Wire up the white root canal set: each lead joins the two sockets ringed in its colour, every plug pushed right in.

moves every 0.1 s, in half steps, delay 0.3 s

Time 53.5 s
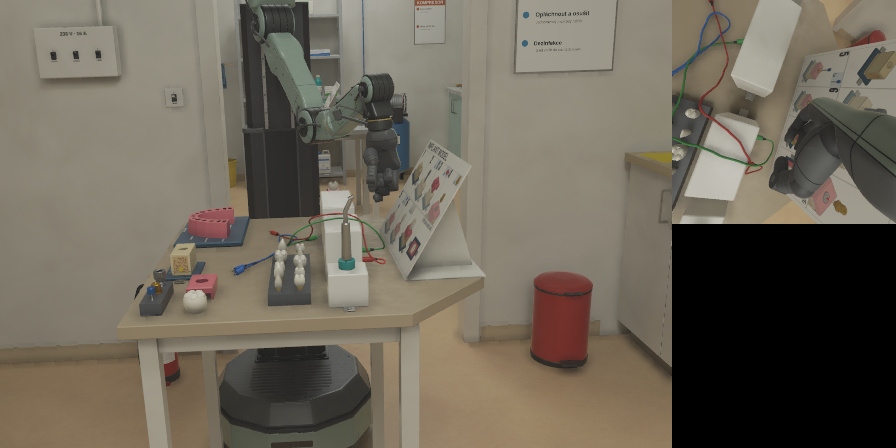C515 R518590653492576435524565573016t522532629i523581631m508552589r487548579e481557736

R500458500e500458500
R500464500e501460502
R500474500e499464503
R501488502
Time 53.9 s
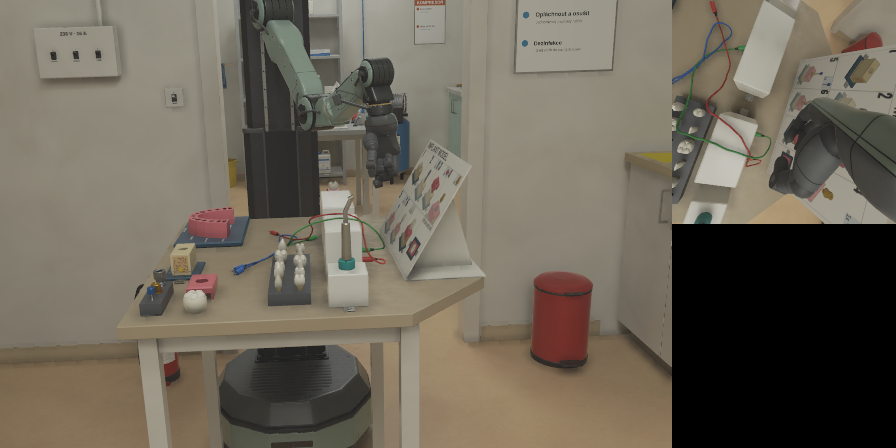C515 R518582653492576435524565573016t522532629i523581631m508552589r487548579e481548736

hold
R500500500
hold
hold
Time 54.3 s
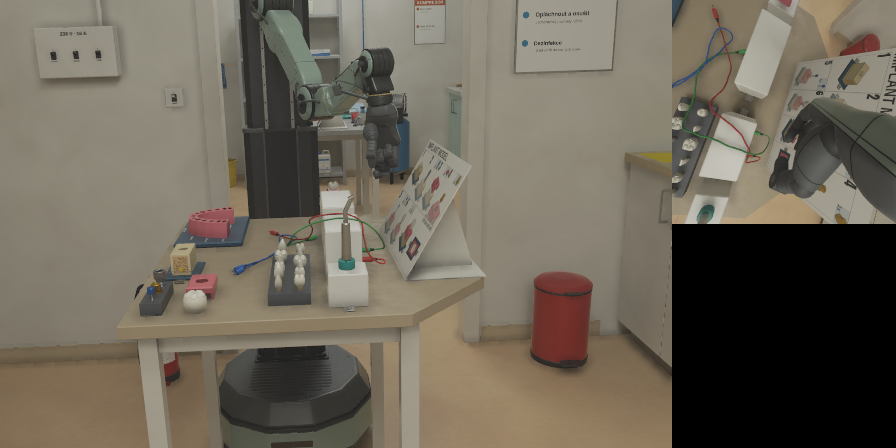C515 R518576653492576435524565573016t522532629i523581631m508552589r487548579e481541737

hold
B494500500
B483500500
B473500500
B470500500
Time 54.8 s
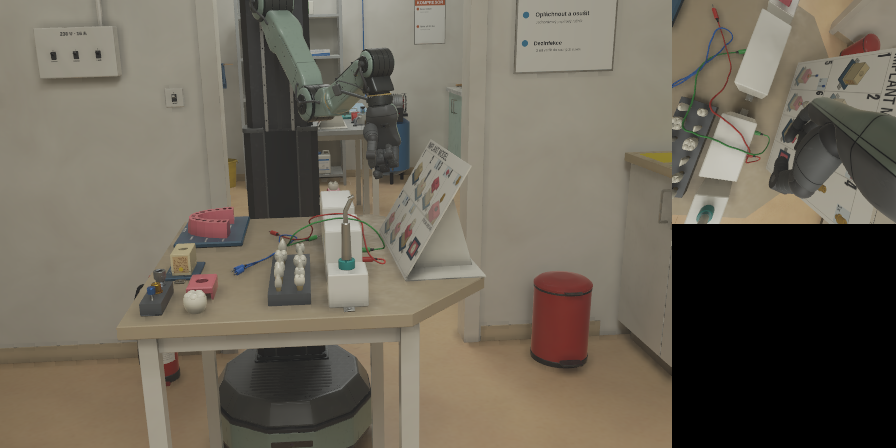C515 R518576653492576435524565573016t522532629i523581631m508552589r487548579e481541737

B477500500
hold
hold
hold
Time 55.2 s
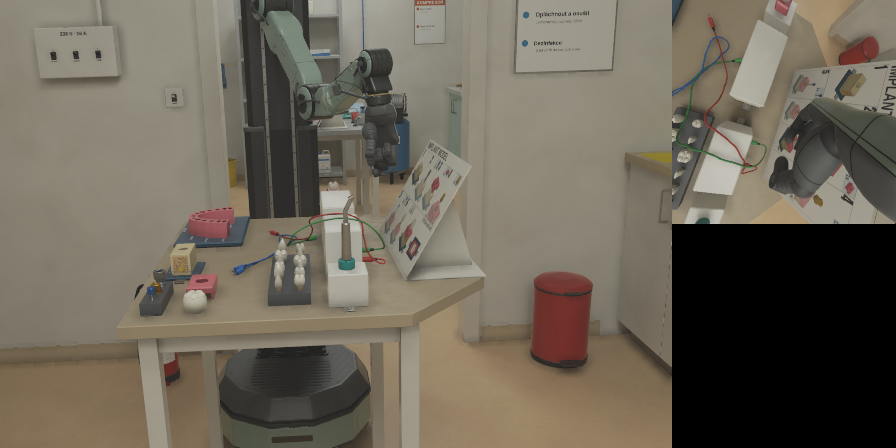C515 R518576663492576435524564573016t522532629i523581631m508552589r487548580e481541747

hold
hold
hold
hold
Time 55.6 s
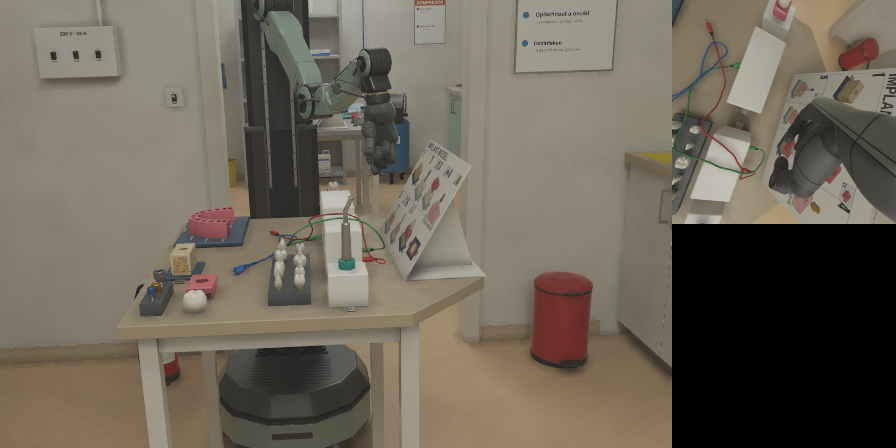C515 R518577664492576436524564573016t522532629i523581631m508552589r487548580e481541749

hold
hold
hold
R482504510502510495500
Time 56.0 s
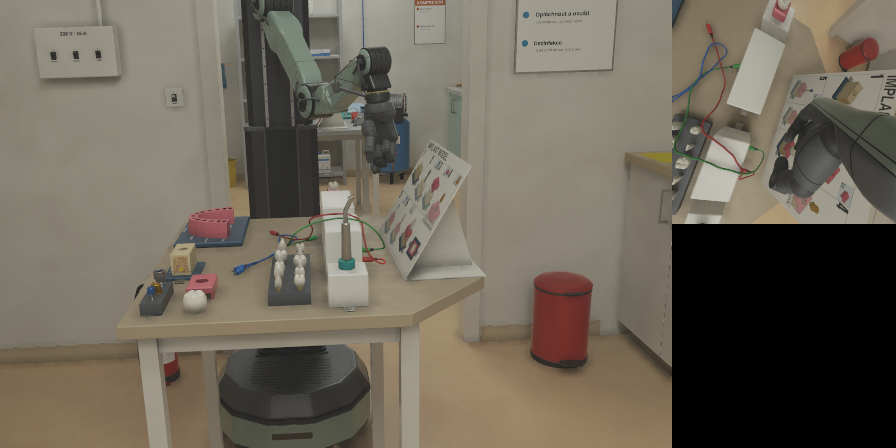C515 R518575666492576435524565572016t522532629i523581631m508552589r487548580e481541749

R459514516505520490500
R431526522507532485500
R412536526512544479500
R401536532512550475500
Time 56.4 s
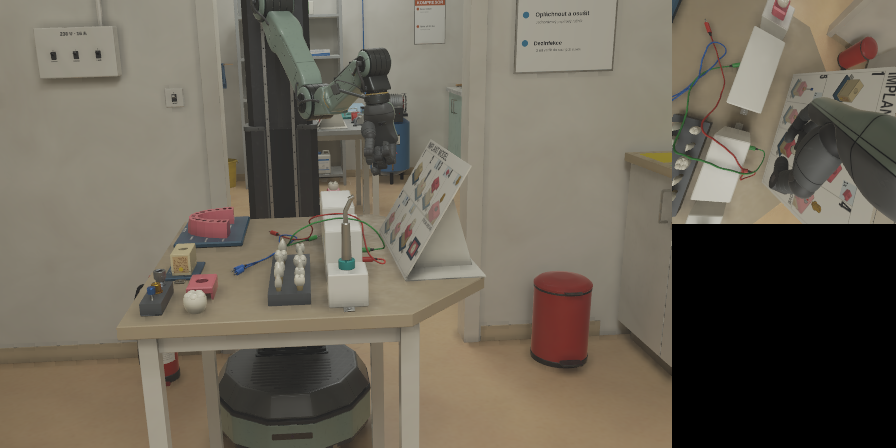C515 R516577666491577436527564572016t522532629i523581631m508552589r487548580e479542749

R395532538512552475500
R392526544514552474500
R393522545514552474500
R398528548517550477500
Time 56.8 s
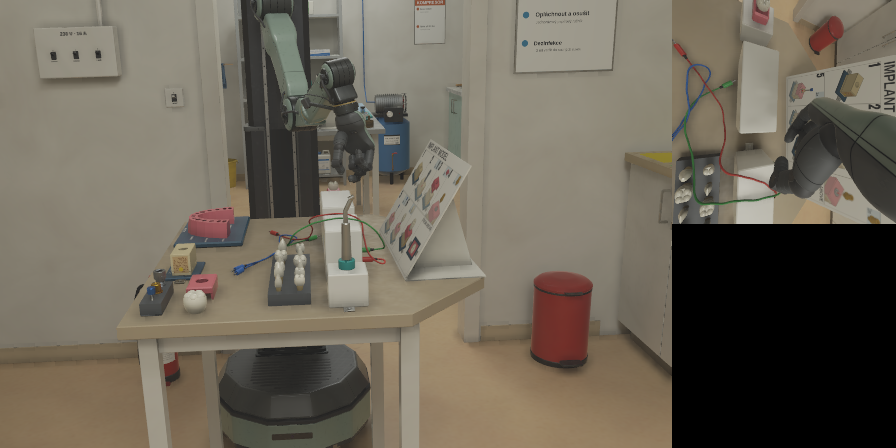C515 R501583671485582444553554566016t522532629i523581631m508552589r487548580e466552756

R404538552523546480500
R415552559526542483500
R429564563528536484500
R444576566533532486500
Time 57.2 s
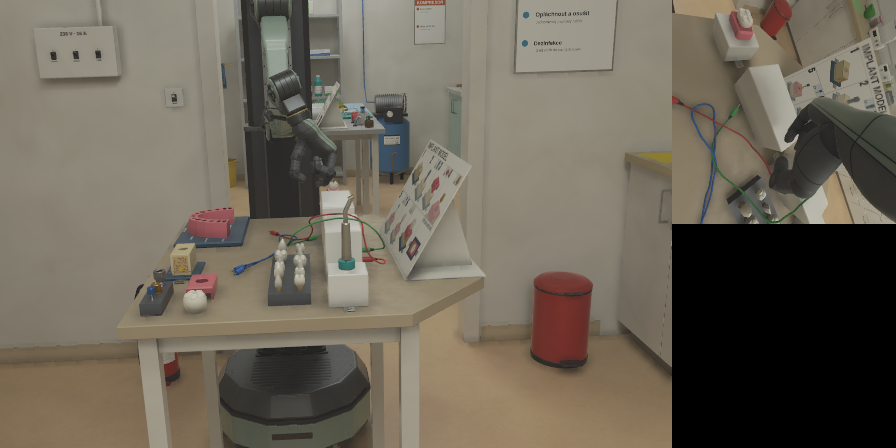C515 R474590684484591462587531539016t522532629i523581631m508552589r487548580e451561767

R457582566537526489500
R470578561535520490500
R480570553533516491500
R486556545528512495500
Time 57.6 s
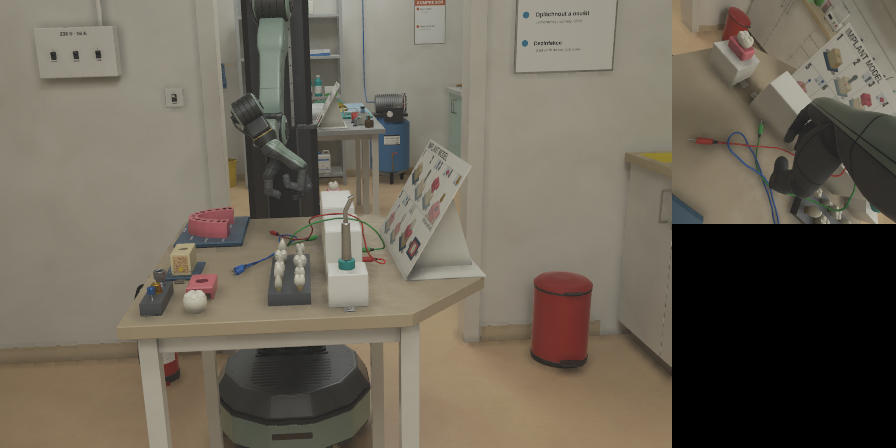C515 R458604699490599487598512516016t522532629i523581631m508552589r487548580e443565778

R491542535520508495500
R495528523514504497500
R496516514510502499500
R498506505
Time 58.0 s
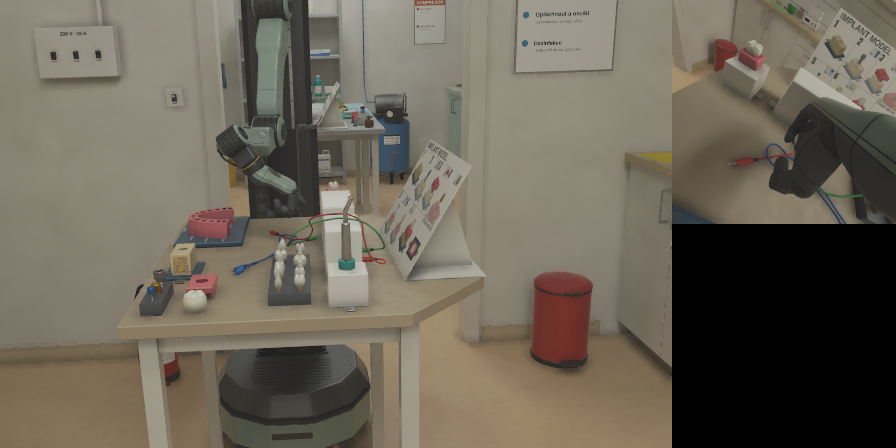C515 R454620712497599513600502505016t522532629i523581631m508552589r487548580e440567782

hold
hold
hold
hold
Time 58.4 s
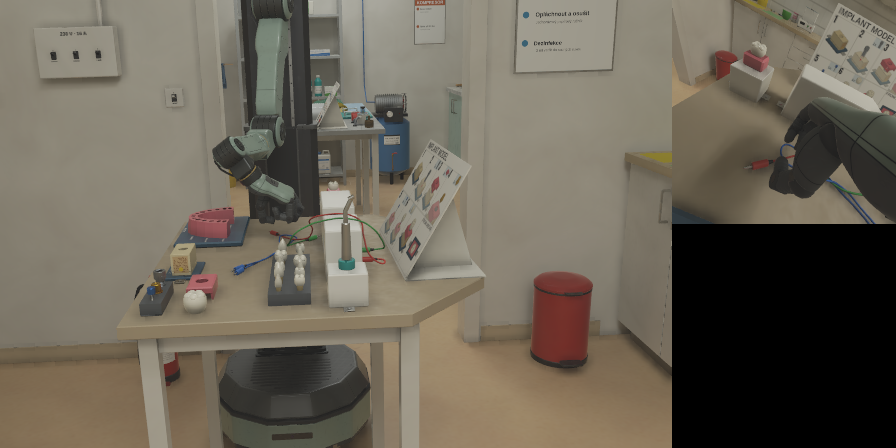C515 R453624716499598521600500502016t522532629i523581631m508552589r487548580e440566782

R493508509500498500500
R483518519500496500500
R479528524500496500500
R479532524500496500500
R485532518
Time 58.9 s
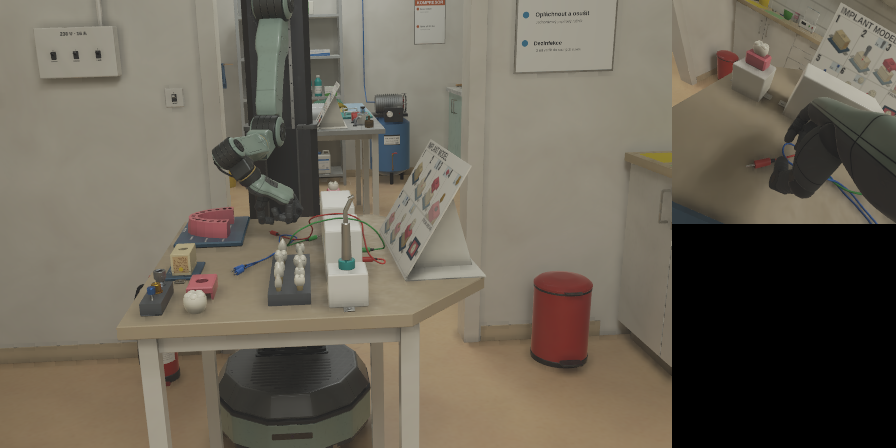C515 R452625717499598521600500503016t522532629i523581631m508552589r487548580e439567783

R493530509
R499522503
R500514500
hold
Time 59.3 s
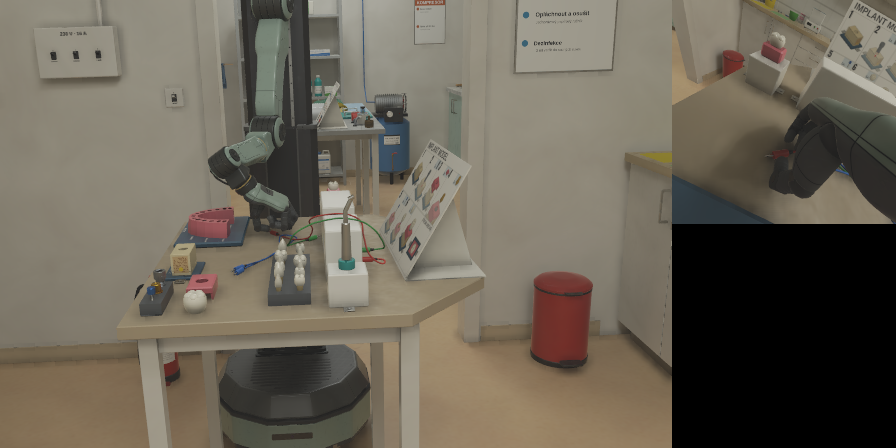C515 R448632722499598521600500506016t522532629i523581631m508552589r487548580e439567786

hold
Rt500501500i500498500
Rt500504500i501495500
hold
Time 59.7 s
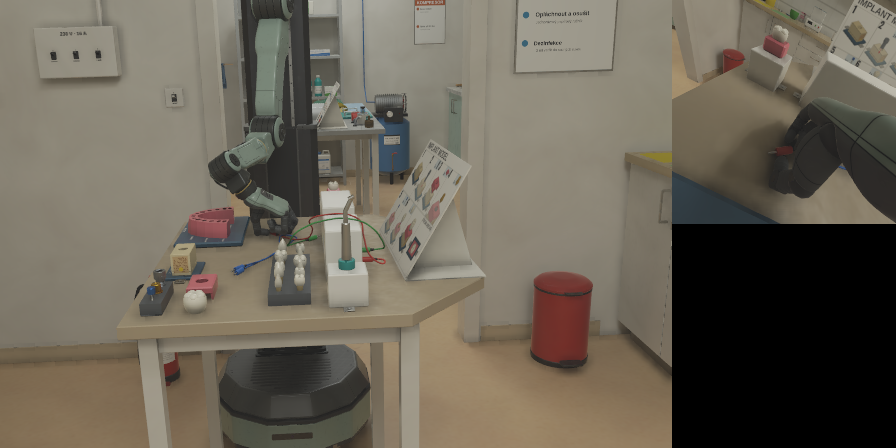C515 R448635722499598521600500506016t522532629i523581631m508552589r487548580e439567786

R500502500t500504500i501495500
Ri500495500
Ri500495500
Rt499502500i500495500
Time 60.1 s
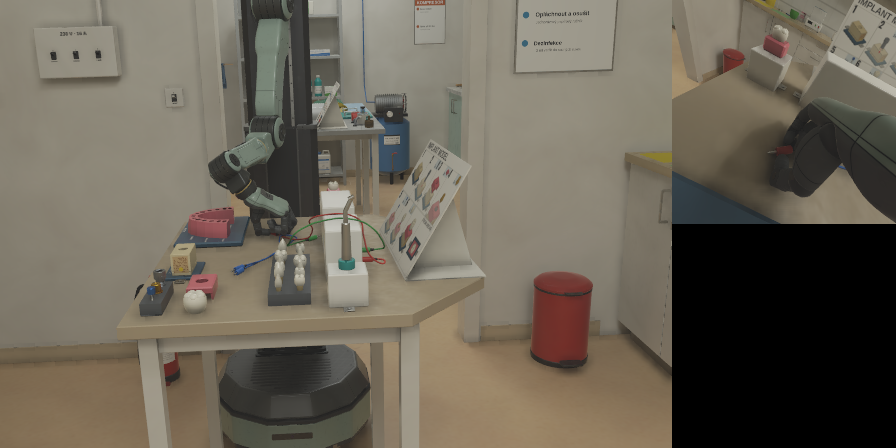C515 R448635722499598521600500506010t523535628i524576630m508552589r487548580e439567786

Rt500503500i501495500
Ri501495500
Rt500501500i500498499
Rt501507497i501494496m500500497r500500497
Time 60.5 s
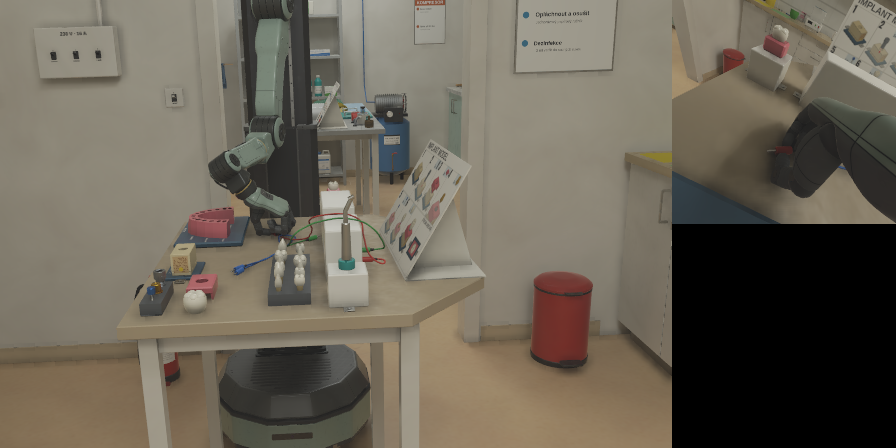C515 R448635722499598521600500506005t522538628i524571631m508552589r487548580e439567786

Rt501512494i502489493m500500496r500500496
Rt502514493i503488492
Rt501513495i502488495m500500496r500500497
Rt501508497i501492497m500500496r500500497
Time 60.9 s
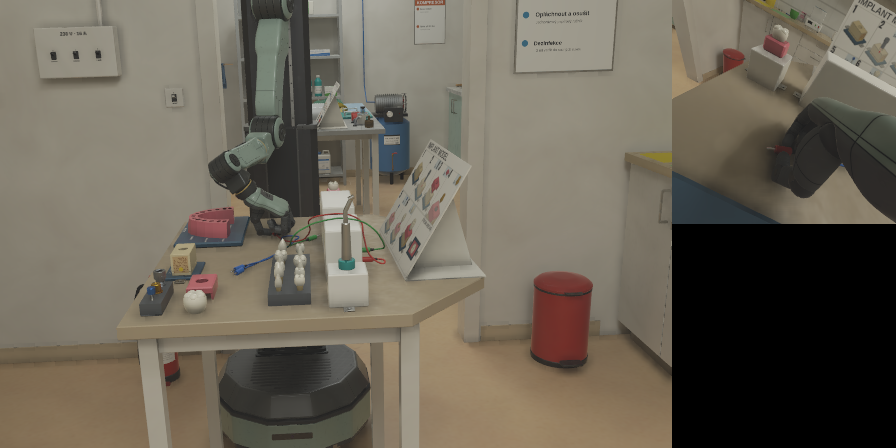C515 R448635722499598521600500506001t523540628i525568629m508553587r487548578e439567786

Rt500505499i500495499m500500496r500500497
R500498500t500505498m500500496r500501497
R500482500494502502500m500500496r500501497
R500464500488506502500t500506497i501494497r500501497
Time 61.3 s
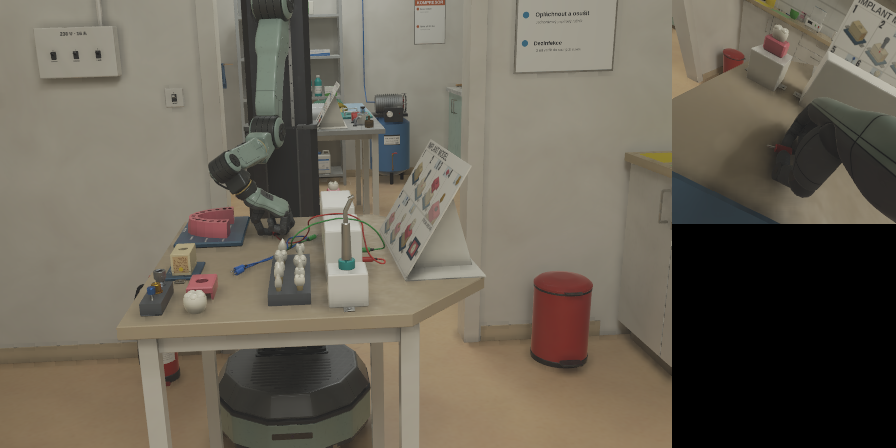C515 R448635722499598521600500506000t523541628i525567630m508553582r487548574e439567786

R501444502484508503500t500507497i501493497m500501497r500501497
R503428501480510505500t500509496i501491496
R506414500477510506500t501511495i502490495r500501498
R509408497477510506500t501512494i502489494r499502499
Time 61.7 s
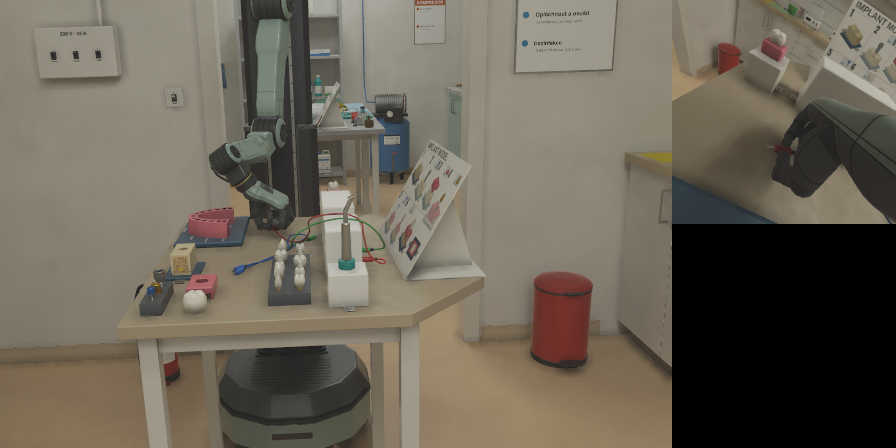C515 R448629722498599515600502503000t523541628i525567630m508553578r487550570e440568789

R513400494475512508500t501514493i502487493
R516390490472512510500t502515492i502486492
R521384486469510509500t502516492
R528384478469506509500
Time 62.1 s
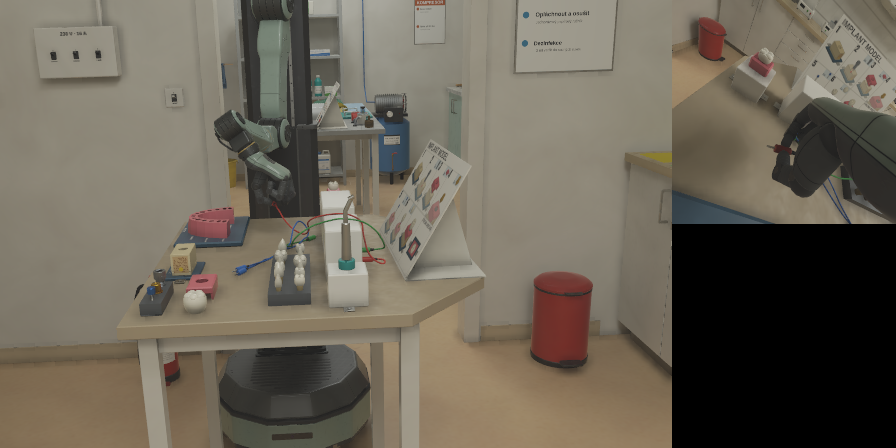C515 R449610720493600497600507494000t523541628i525567630m508554576r486551568e442570799

R536392464471502508500
R544404451474500509500
R553418433480496509500
R563438419487492511500
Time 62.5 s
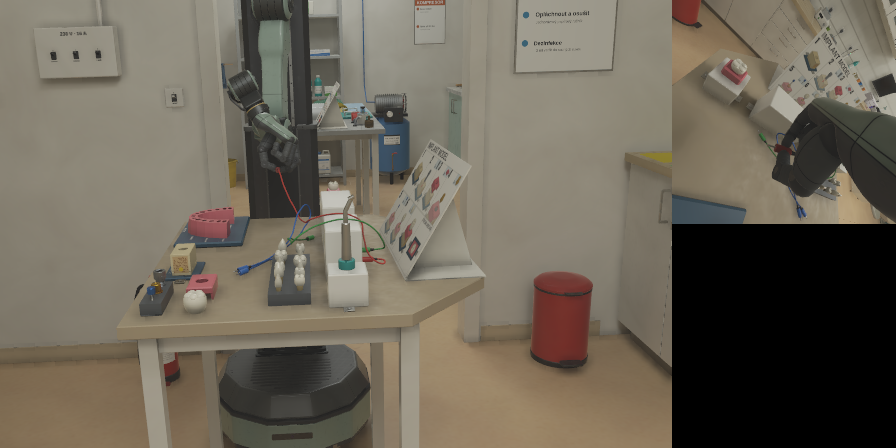C515 R454584716485595474598512485000t523542628i525567630m508554576r486552568e444571802

R569456411491490511500
R572468408494488513500
R576474408496484514500
R582480412501480515500
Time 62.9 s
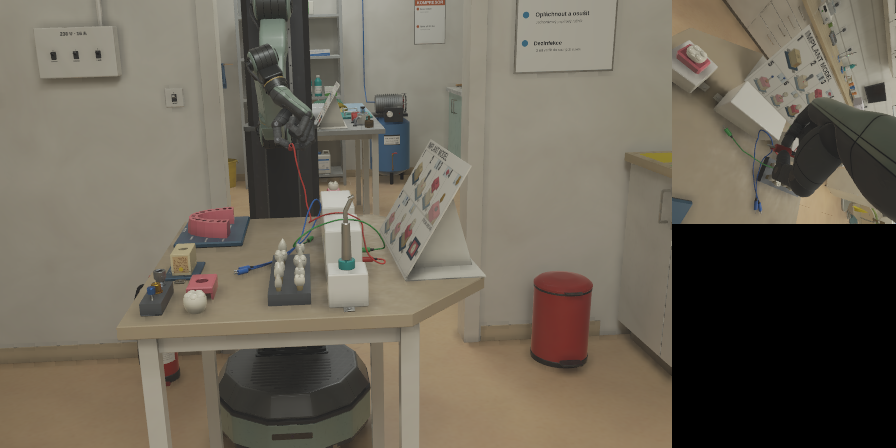C515 R466568699478589461597519487000t523542628i525567630m508554576r486552568e446568786

R590486422503478516500
R600494436505474520500
R607512461505472521500
R611532491505472521500
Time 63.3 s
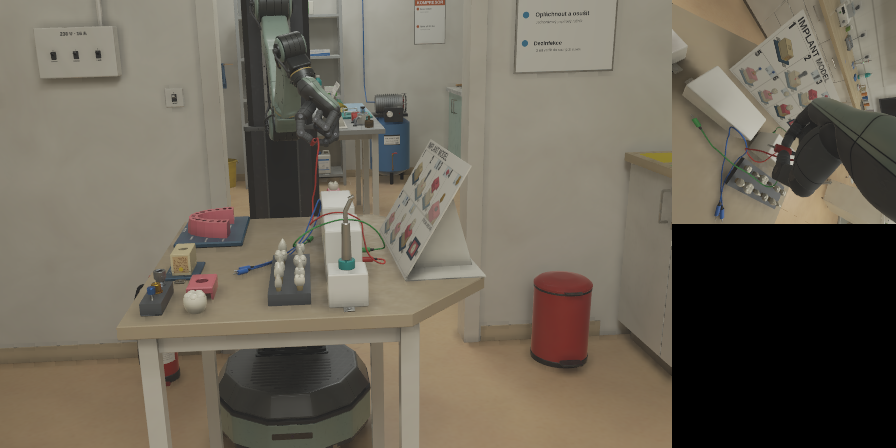C515 R480563681473587458596528497000t523542628i525567630m508554576r486552568e455559764

R608548520505472520500
R598558540506472517500
R583566556504470518500
R565572571504468518500
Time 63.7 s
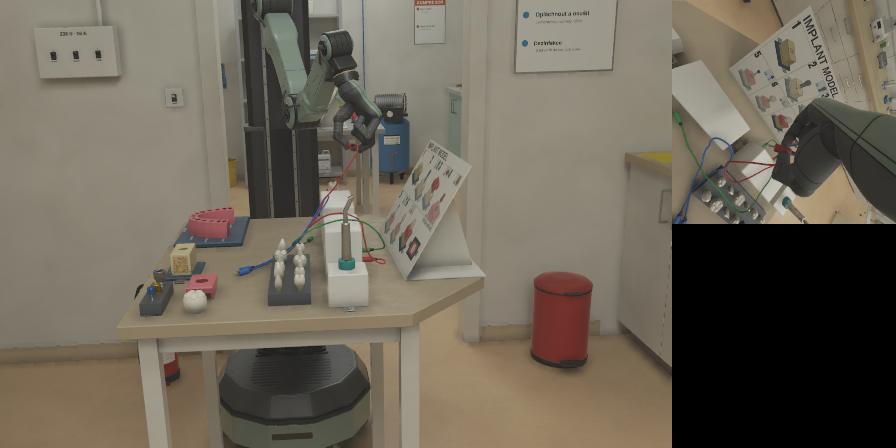C515 R506566672467584457587545520000t523542628i525567630m508554576r486552568e469549753

R544568578503468516500
R520556578500470513500
R503540564499476509500t501514493i502487493m500501499
R496526544500484506500t501509496i502491496r500500499
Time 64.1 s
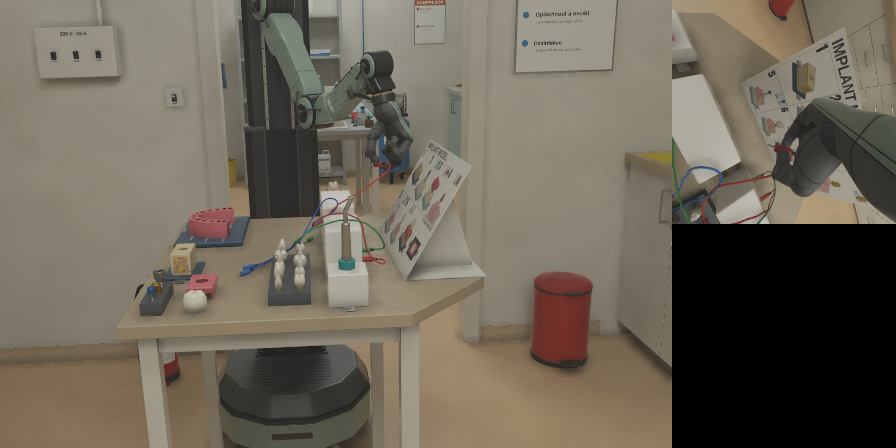C515 R523581685465580452573555540000t523542628i525567630m508554576r486552568e479550760

R495512523501492504500t500507497i501493497
R498504507
hold
hold
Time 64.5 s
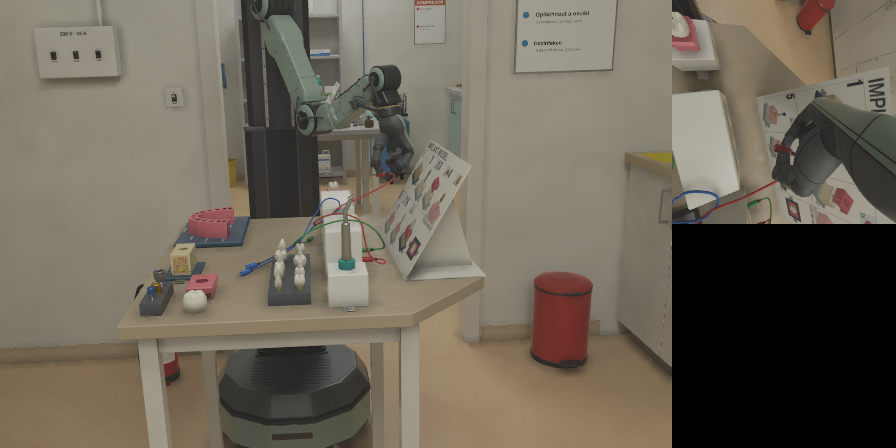C515 R525588697468578446561560551000t523541628i525567631m508555575r486552567e478556771

hold
R493510517501494502500
R487522536502488506500
R482532557501480510500
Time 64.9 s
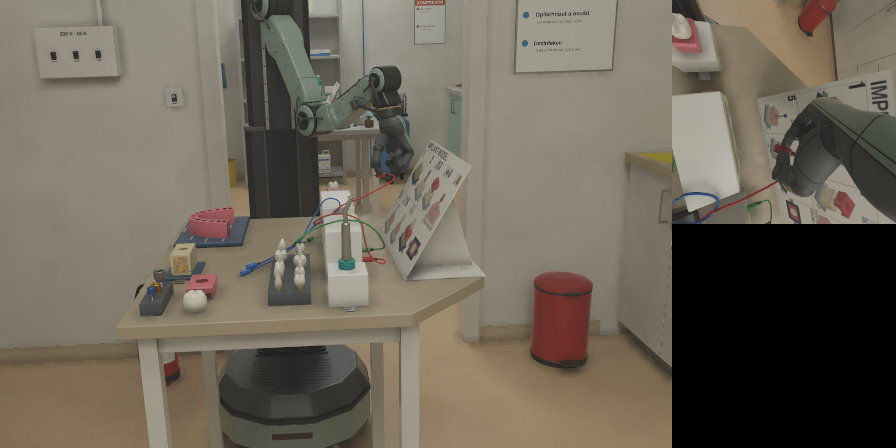C515 R525589698468578446561560551001t523541629i525567631m508555575r486552567e478557771

R479540573500476513500
R479546579500474513500
R479548581503476514500
R485550579503478516500
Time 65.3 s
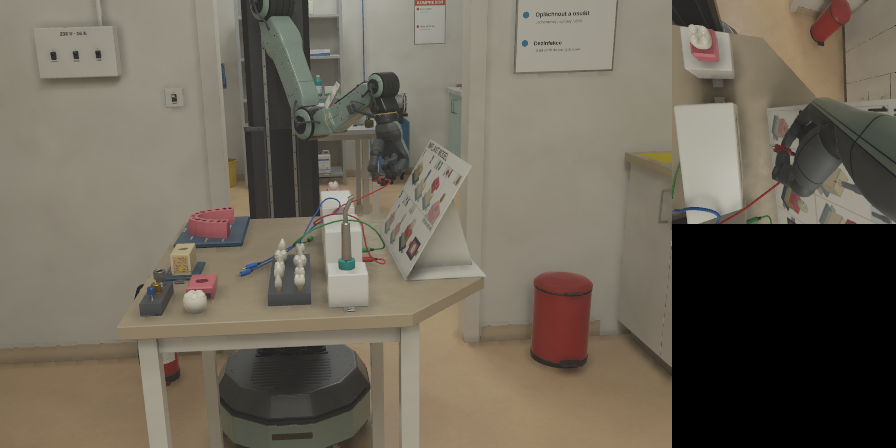C515 R522594707470577443551563558001t523541629i525567631m508555575r486552567e475560777

R489552578501480516500
R495552578502482518500
R500552578504484518500
R500548574501484516500
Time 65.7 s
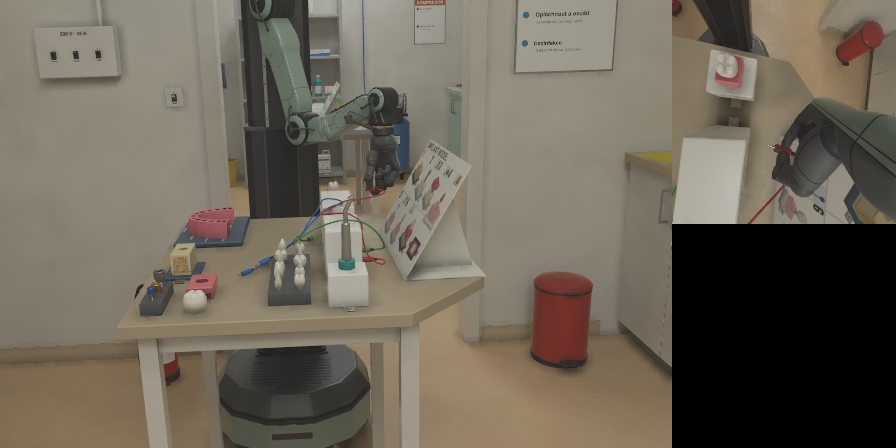C515 R518605725473574439533567567001t523541629i525567631m508555575r486552567e468566791

R500544568501486516500
R499540559501490515500
R498532549499490511500
R499526540501492508500
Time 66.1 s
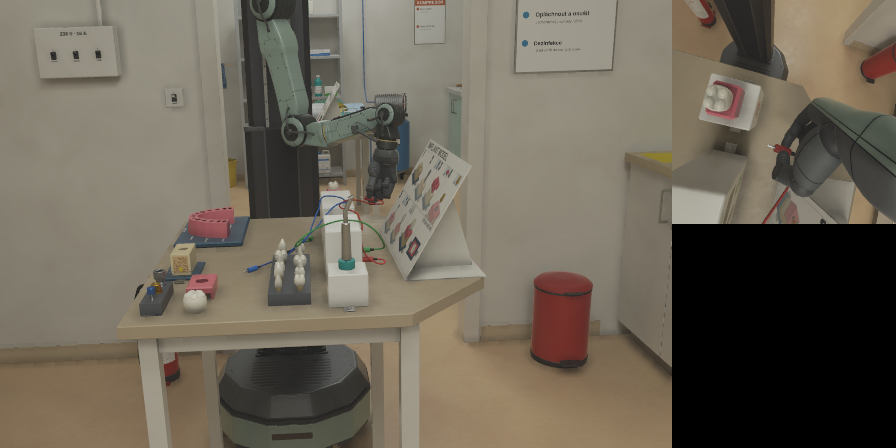C515 R518616742471571436514570570001t523541629i525567631m508555575r486552567e464569800

R500520530502494506500
R500514519501496504500
R500508513
R500502506500500500500
